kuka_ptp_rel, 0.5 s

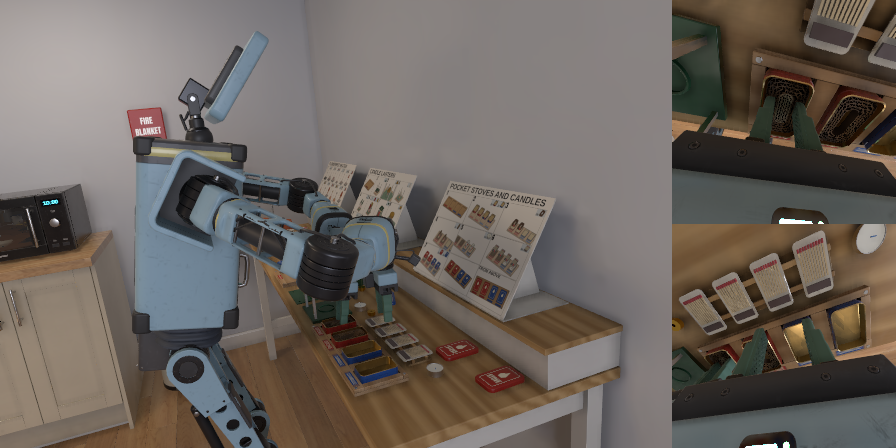R joints 68 56 -72 113 69 -88 63, 398 -278 906, 0 0 -100, -14 -99 0, 45. L joints 88 -9 -111 76 90 -70 86, 333 -116 839, -15 0 -99, 1 -100 0, 24. Torso joints 502. Base. Camera 2 -1222 1386, 29 93 -23, 94 -32 -10

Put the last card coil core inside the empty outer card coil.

R: PTP_REL {A1 0.08, A2 -0.06, A3 0.02, A4 0.03, A5 0.00, A6 -0.09, A7 0.07}
L: PTP_REL {A1 6.08, A2 6.94, A3 2.34, A4 15.85, A5 -0.18, A6 -1.93, A7 8.64}
L: GRIP(23.5)
